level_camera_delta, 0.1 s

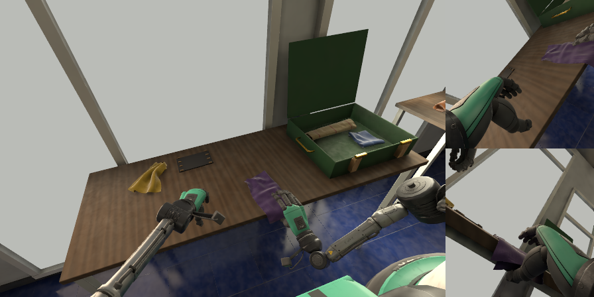R 155 700 483, -31 45 84, -16 -89 42, 80, tips 15 0 125, 21 94 126, 4 94 125, -12 95 122, -28 96 107. L -116 602 408, 2 99 17, -14 17 -98, 65, tips 15 -7 124, 21 -86 125, 4 -86 125, -12 -87 122, -28 -90 109. Base. Camera 700, -5 63 77, 100 8 0

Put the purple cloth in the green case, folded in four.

R501492496500500500499t500500500i500500500m500499500r500499500l500501500 Lt500500500i500500500m500500500r500500500l500500500 B500500500
